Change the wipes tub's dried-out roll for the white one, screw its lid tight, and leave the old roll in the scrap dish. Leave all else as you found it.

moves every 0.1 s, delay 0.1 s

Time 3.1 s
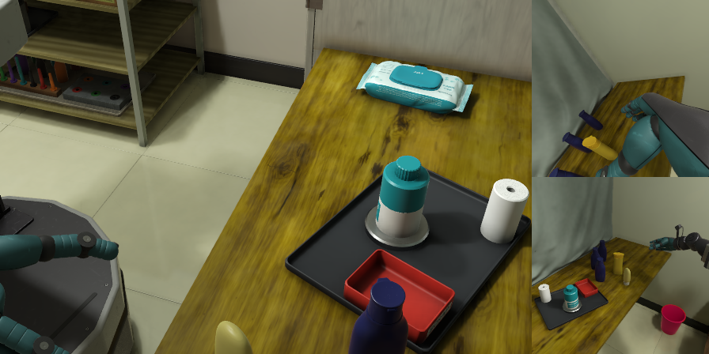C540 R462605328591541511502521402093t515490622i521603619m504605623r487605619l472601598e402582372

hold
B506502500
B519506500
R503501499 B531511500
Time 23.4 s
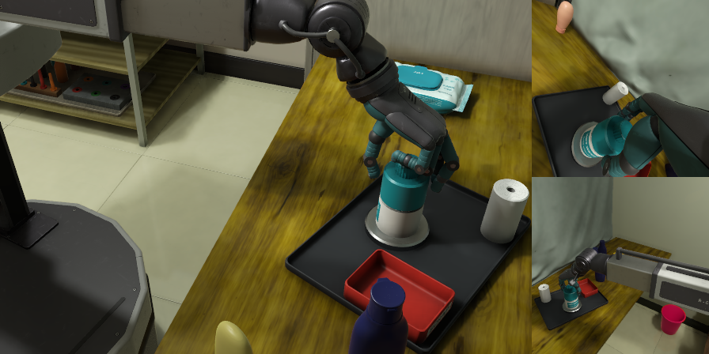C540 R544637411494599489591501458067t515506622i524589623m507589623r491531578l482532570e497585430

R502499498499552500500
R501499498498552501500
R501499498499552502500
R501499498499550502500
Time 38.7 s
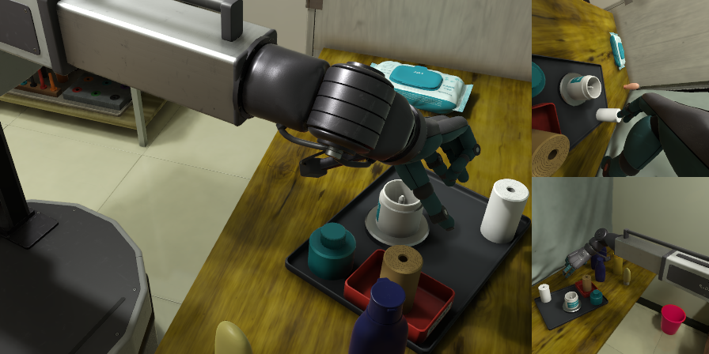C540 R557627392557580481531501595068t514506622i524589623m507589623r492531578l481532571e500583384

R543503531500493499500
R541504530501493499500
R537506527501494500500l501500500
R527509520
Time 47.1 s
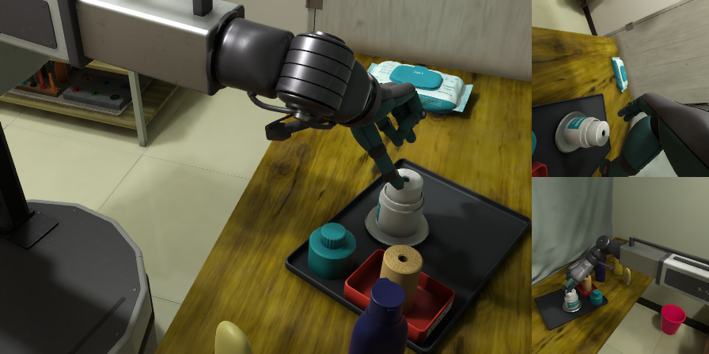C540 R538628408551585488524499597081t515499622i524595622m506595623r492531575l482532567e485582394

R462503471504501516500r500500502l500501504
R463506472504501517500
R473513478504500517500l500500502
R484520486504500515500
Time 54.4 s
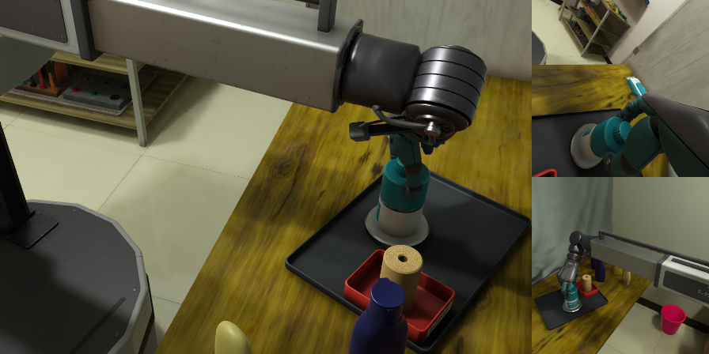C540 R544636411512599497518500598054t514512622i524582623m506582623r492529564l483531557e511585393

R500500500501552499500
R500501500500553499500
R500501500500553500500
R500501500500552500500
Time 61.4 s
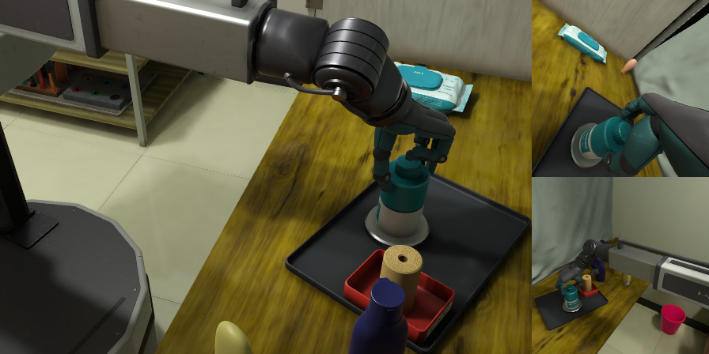C540 R544637411504599488592501540054t515512622i524582623m506582623r492529569l483530559e494585409

R501501499499554500500r500499496l500501498
R500501499499554500500
R501501499499554500500
R501502498498554500500r500500497
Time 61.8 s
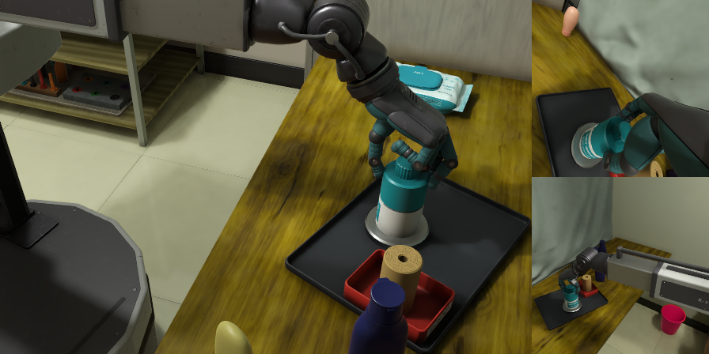C540 R544637411494599489592501462054t516512622i524582623m506582623r492528566l483531557e495585427

R501501498498554501500
R500501498499554501500
R500501498499555501500
R500501498499555501500
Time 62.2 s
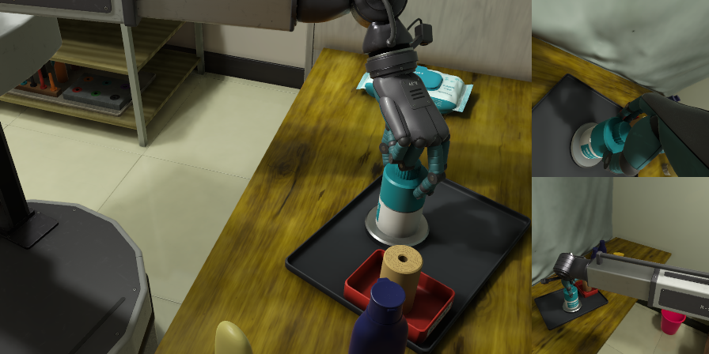C540 R544637410488599496537500407054t517512622i524582623m506581623r492528565l483531557e512585438

R500501498500554501500
R500501497500554501500
R500501498500552502500
R500501498500544502500t499521496m500489498r500501498
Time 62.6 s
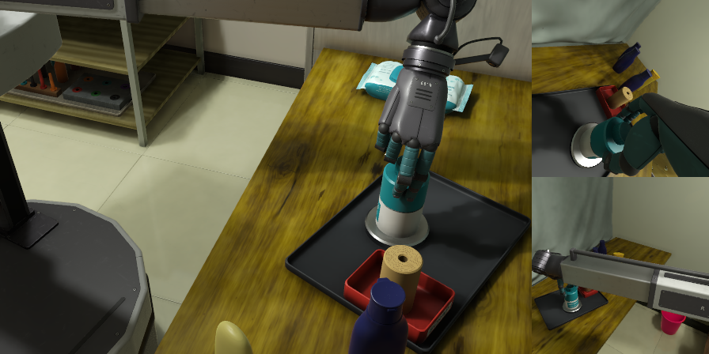C540 R544637410489599505460500408054t516512622i524581623m506581623r492528565l483531557e533585436

R500501498501533502500
R500501499501519501500
hold
Rt503521496
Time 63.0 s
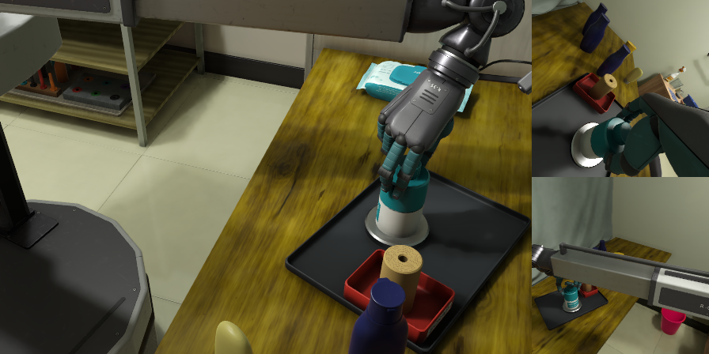C540 R545637410490599509433500426054t514512622i524581623m506582623r492529564l483531557e540585431

hold
Rt502516497i499490499m500491498
Rt500506500i500497500m500497500r500500499
R500501499500499500500t499500500i500501500m500501500r500500501
R500501499500498500500t499499500r499500500
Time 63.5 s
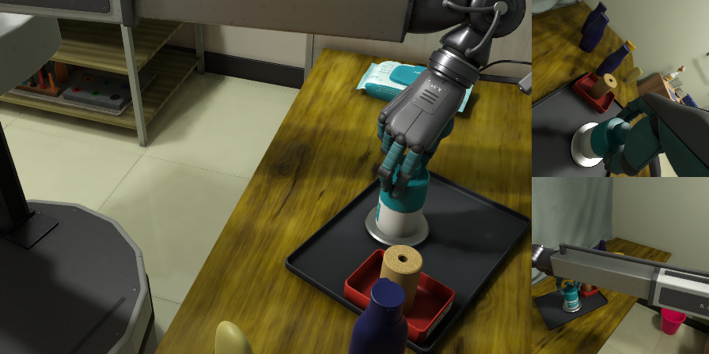C540 R545637410490599509433500425056t515512622i524582623m506583623r493529564l483531557e540585431

R500501499500497500500m500501500r500500499
R499500499500496500500t500499500i500501500m500501500r500500499
R499500499500493500500t500497500i500503500m500503500
R500501500500485500500t500495500i500505500m500505500r500500503l500500503
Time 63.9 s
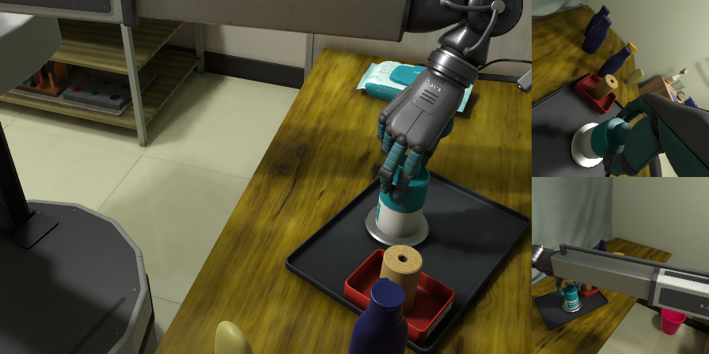C540 R544637410490599508437500422059t515510622i524584623m506584623r493528564l483531557e539585432

R500501500500474500500t500495499r500499505l500500504
R500500500500462500500t500498500r499501508l500500509
R500499501500452500500l500500505
R499499501500448500500t500501500r499501504l500501508
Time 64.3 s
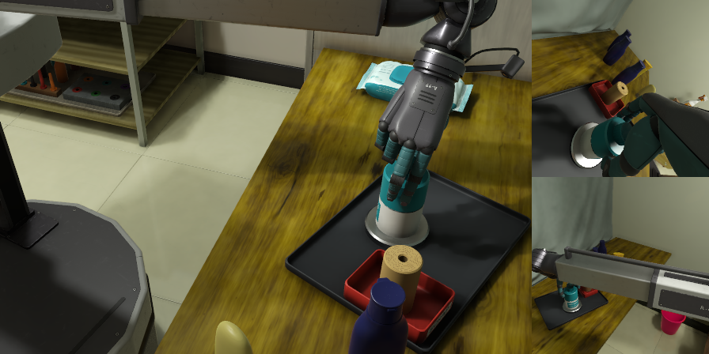C540 R545637410486599503478500403068t515505622i524588623m506589623r492528571l483531563e526585438

R499500500500447499500r500501503
R499500500500447499500r500501503l500501506
R499499500500447499500r500501502l500501502
R499499501500446498500r499501502l500501502
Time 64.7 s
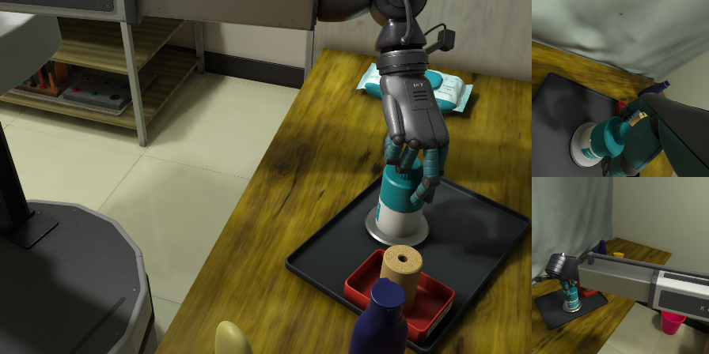C540 R544637410487599493553501415067t515506622i524589623m506589623r492530576l482532569e506585436

R498500500501446498500l500501502
R498500500501447499500
R499499499501447499500l500500501
R499498499501447498500
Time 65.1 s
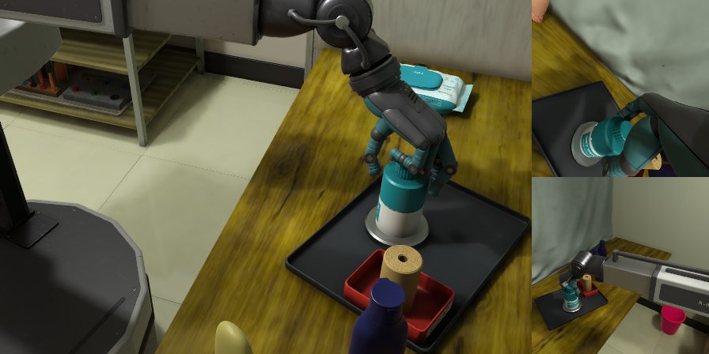C540 R544637411495599486598502479067t515506622i524588623m506589623r491531579l482532570e493585422

R499498498501447498500
R500499498501446499500
R500499498501446499500
R500499498502447500500
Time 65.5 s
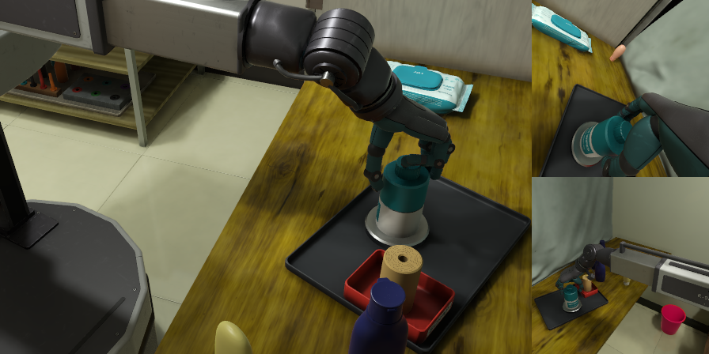C540 R544637411507599487584501555067t515506622i524588623m506589623r491531579l482532570e496585404

R500499498502447500500
R500499498501446500500
R500499498501446500500
R500499498501446501500
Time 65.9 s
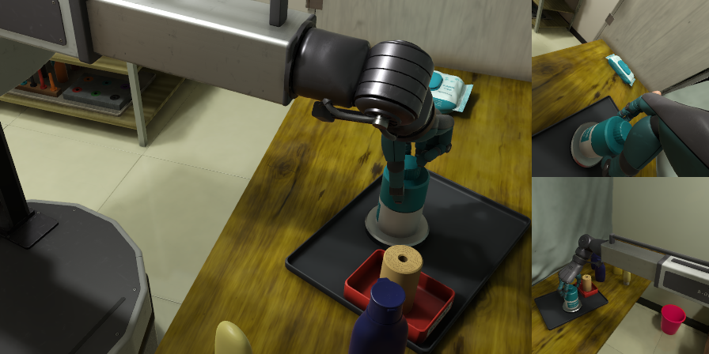C540 R544637410515599496520501598067t515506622i524588623m506589623r491531579l482532570e514585392

R501499498501448501500
R501499499501457501500
R500499499500468501500
R500499499500482501500
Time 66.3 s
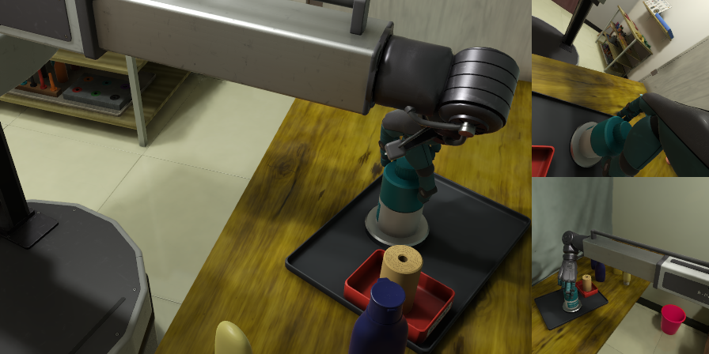C540 R544637410514599507453501588067t515506622i524588623m506589623r491531579l482532570e531585392

hold
R500499499500499501500
hold
Rt500501500i500498500m500498500
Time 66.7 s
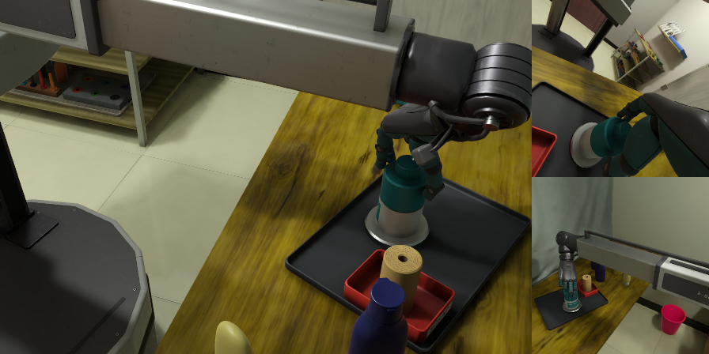C540 R544637410512599508444500583067t515506622i524588623m506589623r491531579l482532570e533585393

Rt500505500i500495500m500495500
R500500499500501500500t500508500i500492500m500492500
R500500499500502500500t500511500i500490500m500490500
R499500499500504500500t500509500i499500500m500489500
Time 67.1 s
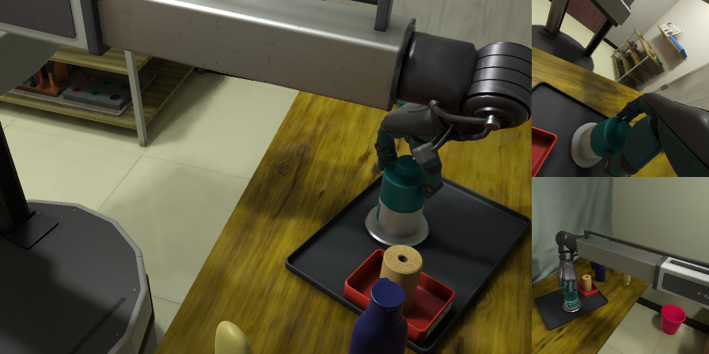C540 R544637410512599507445500584057t515511622i524583623m506583623r491531579l482532570e532585393

R499500499500512500500t501508499i499495500m500495499r500500498l501500499
R500501499500524500500t502520497i498489500m500490497r501499496l501499496
R500502500500538500500t503530493i499482499m500484495l502499496
R499502500501548500500r500499496l502499496
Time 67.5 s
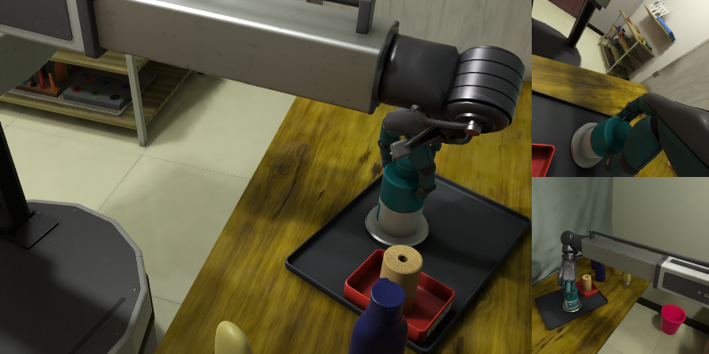C540 R544637410513599502476501597054t515513622i524582623m506582623r492530576l482531567e524585391

R499503500501553500500t503531492i498481498m500481496r500499496l502500496
R500504500500554500500r500499496l501500496
R500504501500554499500r500499496l501499496
R500505500500555499500t505531492r500499496l501499496
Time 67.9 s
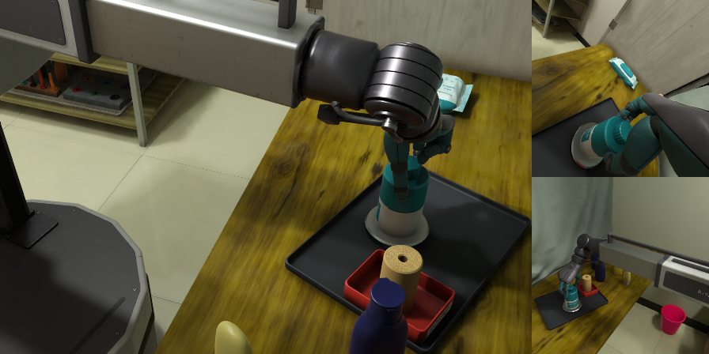C540 R544637411511599493552500585054t514513622i524581623m506582623r492529572l484531562e503586397

R501505500500554500500r500499496l500500496
R501506500500554500500
R501507500499554500500r500499496
R501507499499554500500
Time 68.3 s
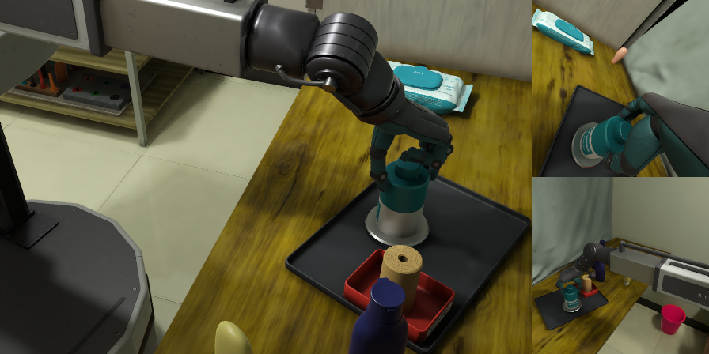C540 R544638411502599487598501521054t515513622i524582623m506582623r492528568l483531558e493586414

R501507499499554500500t503531492r500500496l500500499
R501507499499554500500
R501507499499554500500
R501507498500553500500
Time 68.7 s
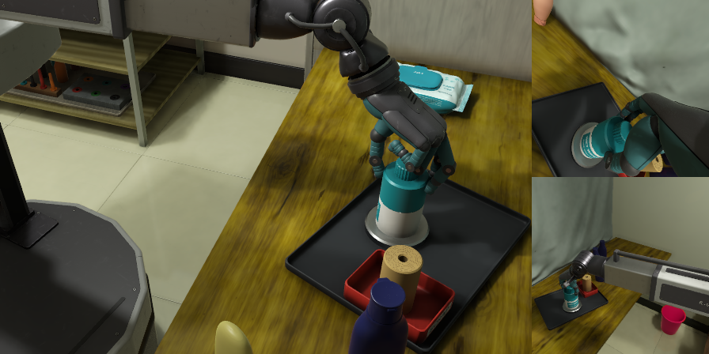C540 R544638411493599489583500445054t514513622i524582623m506582623r492528565l483531557e498586431

R501507498500548501500
R501506498499541501500
R500506498499532501500
R500507498500525501500
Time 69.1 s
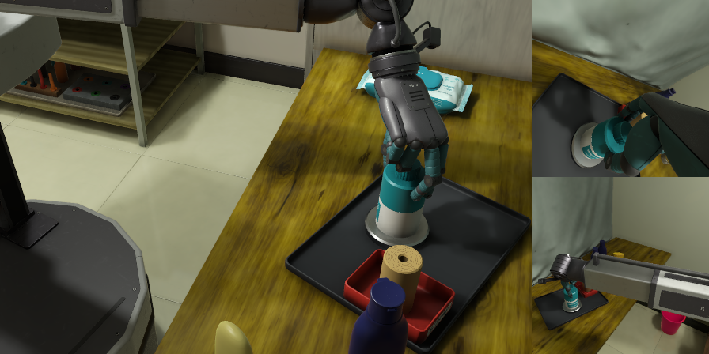C540 R545638411488599495537499407054t513513622i524582623m506582623r492528565l483531557e512586439

R500507498500522501500
R500506498500522501500
R499506498500522501500
R499507498501520501500t507531492r500501498
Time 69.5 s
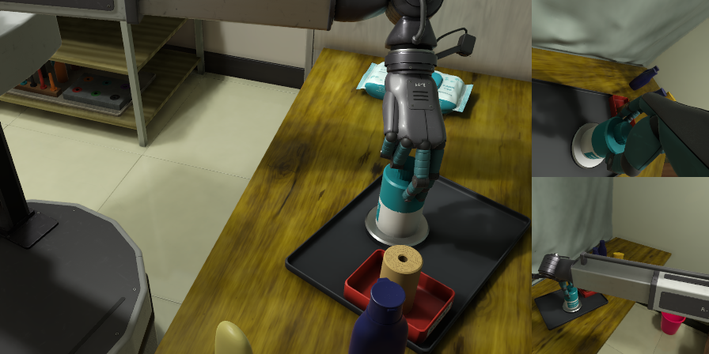C540 R545638411487599499506499400053t511513622i525581623m507582623r492528565l483531557e521586440

R499506499501516501500
R499506499500511501500
R499506499500508501500t510531491
R500500499501497500500t512532491m498481495
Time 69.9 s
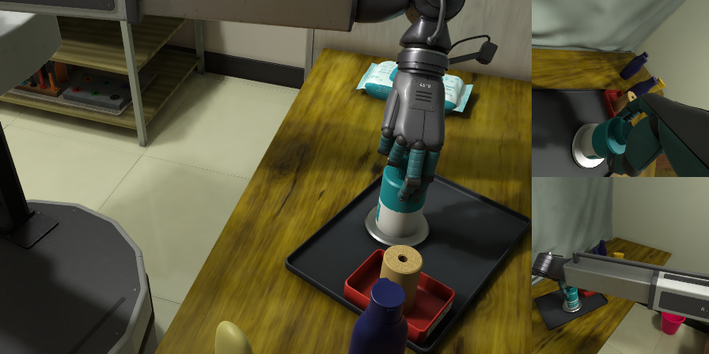C540 R545638410487599500490499401053t508513622i526581623m508582623r492529564l483531557e526586439

Rt514532491
hold
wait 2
R500501499500501500500t507517497i498491499m499490498r500500499
R500501499500500500500t499500500i501500500m500501500r500500501
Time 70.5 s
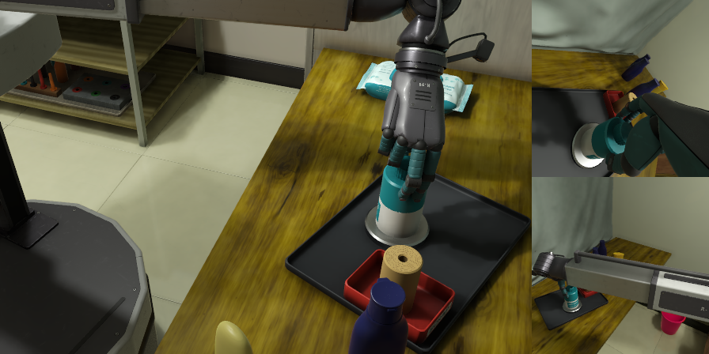C540 R545637410487599501495500400054t511513622i525581623m507582623r492529564l483531557e523586439

Rt500499500i500501500r499500500
R500501499500500500500r500500499
R500501499500499500500t501500500i499501500m500501500r500500499
R500499499t501499500
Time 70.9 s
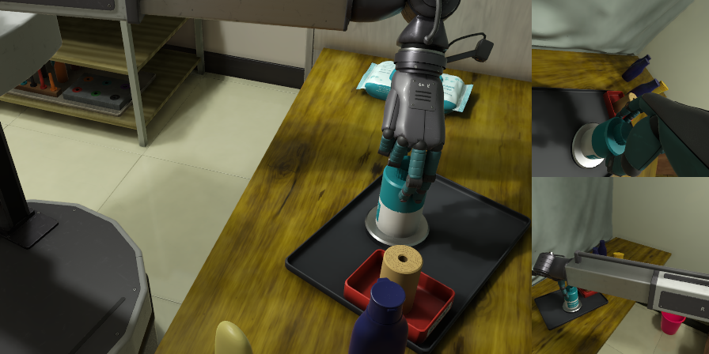C540 R545637410487599500497500400058t510511622i525583623m507584623r492529565l483531557e523586439

R500491499500498500500t501495500i500505500m500505500r500500501l500500501
R500481499500497500500t503492499i499508500m500508500r499501505l500500502
R498469500500495501500t504491499i499510499m500510500r499501506l500500508
R495460501500494501500t503491500i499509498m500511500l500500508
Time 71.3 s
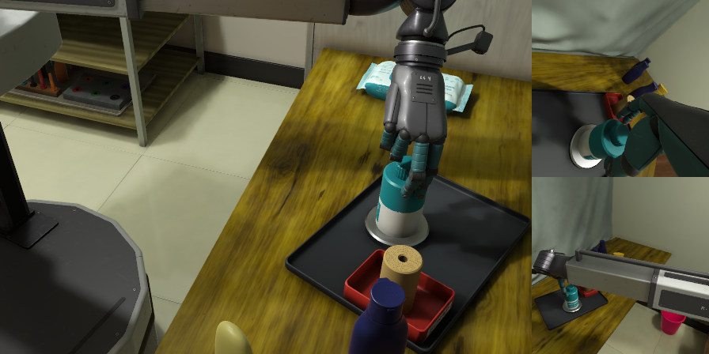C540 R545632410487599500500500400070t512504622i525589623m507590623r492529567l483531558e522579439

R485460503501493501500t502491500i500509498m500511500r500500506l500501509
R477465506501492500500t501490500i500509497m499510500r500500505
R476474506500493500500i500507498r500501503l500501505
R481483504500496500500r500501502
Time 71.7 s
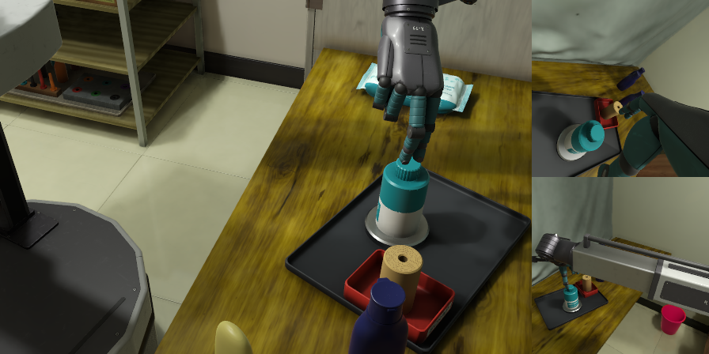C540 R538616412487599499512500401093t515493622i524600620m506603623r492530575l482531567e511566441

R490492502500498500500i500502499r500501502l500501502
R497498500l500501502
Rl500501502
hold
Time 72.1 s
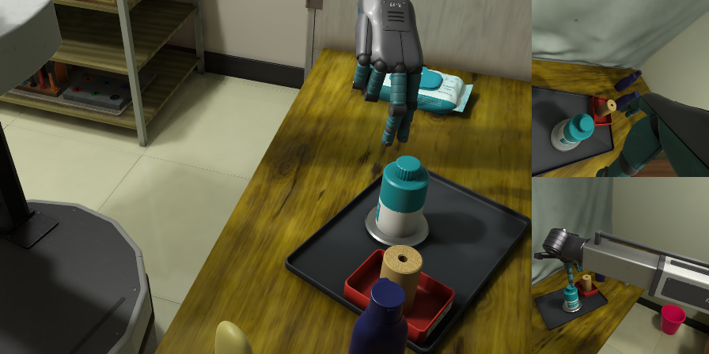C540 R534613413487599498514500401093t515490622i524603619m506605623r492531578l482532570e508565442

hold
hold
hold
hold
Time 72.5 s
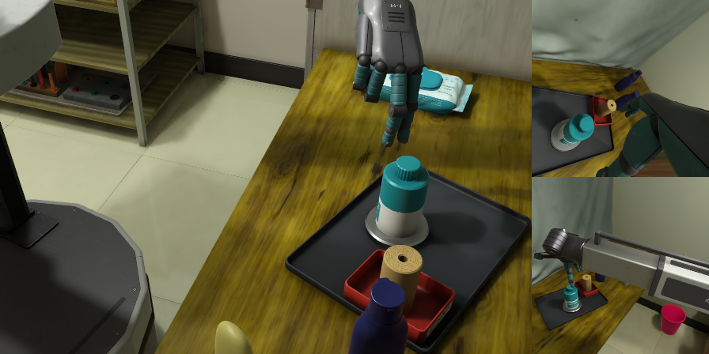C540 R534613413487599498514500401093t515490622i524603619m506605623r492531578l482532570e508565442

hold
hold
hold
hold
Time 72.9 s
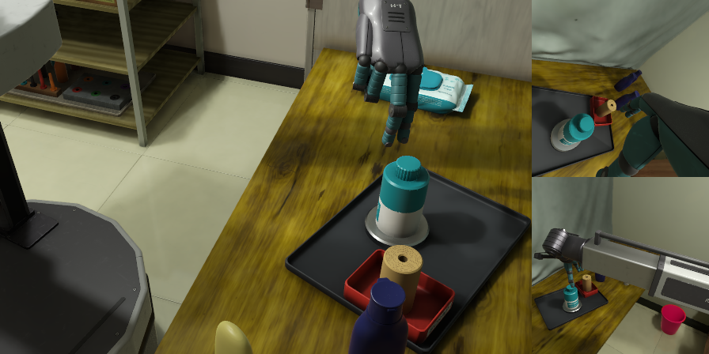C540 R534613413487599498514500401093t515490622i524603619m506605623r492531578l482532570e508565442

done
